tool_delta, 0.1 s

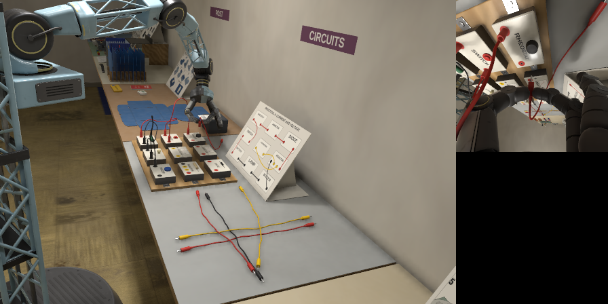R -85 583 1693, 2 86 -52, 100 1 6, 3, tips 0 -16 159, 30 95 176, 0 11 161, -30 95 176. Base. Camera 712, 3 39 92, 100 -8 0

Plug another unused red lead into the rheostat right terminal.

R508477530497484496497t500518489i500499500m500473481r500499500 B500500500
